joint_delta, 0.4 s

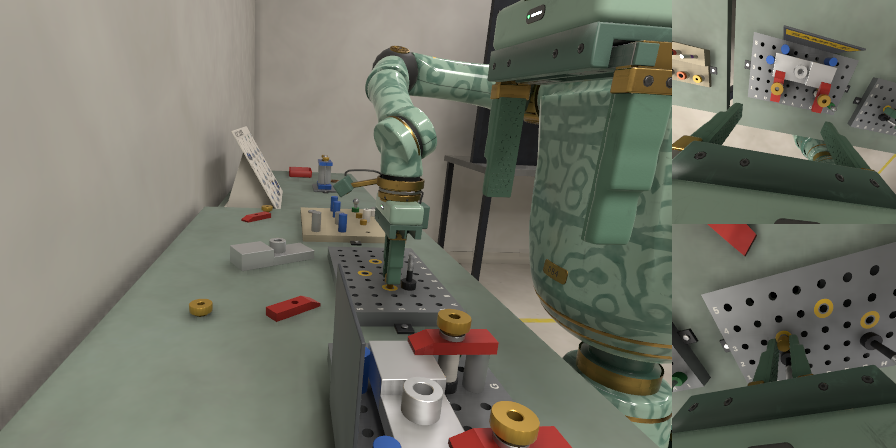R joints 106 10 -114 101 116 -78 111, 420 -10 31, 0 -1 -100, 0 -100 1, 17. L joints 118 69 -93 113 148 -127 90, 420 343 224, -1 -1 -100, 0 -100 1, 110. Torso joints 311. Base. Camera 582 597 269, -11 -96 -25, -99 10 6

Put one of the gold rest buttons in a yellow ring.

R488498494496484508500483 B500500500
